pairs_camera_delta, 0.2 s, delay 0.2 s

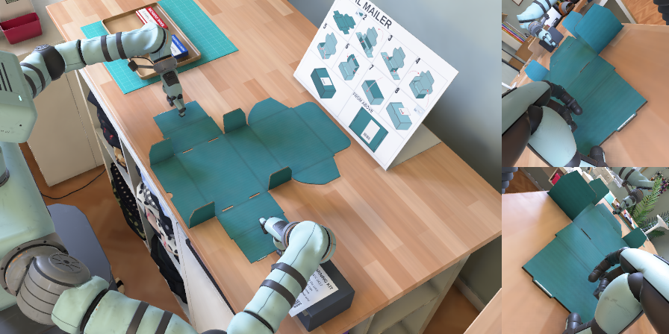R 48 174 1276, -7 53 84, -51 -75 43, 29, tips 13 10 91, 13 68 91, 5 37 63. L -205 -154 1542, 7 72 69, -51 -57 64, 29, tips 13 -11 91, 13 -68 91, 5 -37 62. Base. Camera 1108, 0 -63 -78

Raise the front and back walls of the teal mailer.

R: position x=-5 y=+4 z=+12 rotation rx=-0.1 ry=+0.1 rz=+0.1 grip=-1 thumb thumb_x=+0 thumb_y=+0 thumb_z=+0 index index_x=+0 index_y=+1 index_z=+1 middle middle_x=+1 middle_y=+0 middle_z=-1 | L: position x=+2 y=+13 z=+5 rotation rx=-0.1 ry=+0.3 rz=+0.4 grip=+1 thumb thumb_x=+0 thumb_y=+1 thumb_z=+0 index index_x=-1 index_y=+0 index_z=+0 middle middle_x=+0 middle_y=+0 middle_z=+0 | base forward=+0 left=+0 turn_left=+0.0
